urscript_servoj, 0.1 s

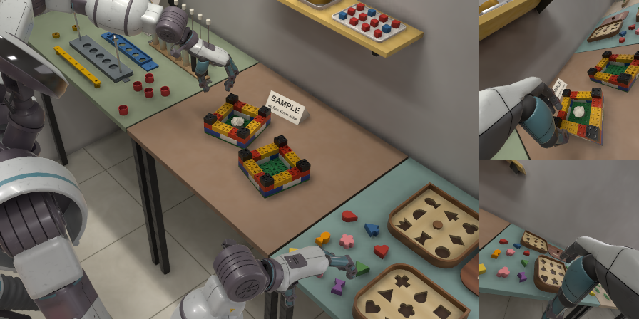R joints 38 31 34 133 38 -90 4, 598 -497 187, 37 -4 -93, 92 -11 38, 119, tips 21 -14 152, 30 130 154, 6 130 154. L joints 144 67 -119 111 77 -43 29, 749 317 151, 3 -1 -100, -93 36 -4, 48, tips 21 -24 153, 30 -92 155, 5 -92 155. Torso joints 378. Base. Camera 95 -1107 1281, 34 65 -68, 89 -46 -1
servoj([0.6599, 0.5351, 0.5852, 2.3259, 0.6719, -1.5745, 0.0661]) # right
rq_move(0) # right
set_thumb([0.021, -0.014, 0.152]) # right
set_index([0.030, 0.130, 0.154]) # right
set_middle([0.006, 0.130, 0.154]) # right
servoj([2.5147, 1.1658, -2.0822, 1.9287, 1.3462, -0.7575, 0.5122]) # left
rq_move(153) # left
set_thumb([0.021, -0.024, 0.153]) # left
set_index([0.030, -0.092, 0.155]) # left
set_middle([0.005, -0.092, 0.155]) # left
set_torso([0.378])
set_base([0.000, 0.000, 0.0000])

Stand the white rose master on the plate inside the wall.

servoj([0.6591, 0.5350, 0.5842, 2.3254, 0.6702, -1.5741, 0.0657]) # right
set_middle([0.006, 0.130, 0.155]) # right
servoj([2.5206, 1.1766, -2.0656, 1.9218, 1.3908, -0.8015, 0.4676]) # left
set_thumb([0.021, -0.023, 0.153]) # left
set_index([0.030, -0.091, 0.155]) # left
set_base([0.000, 0.000, -0.0001])
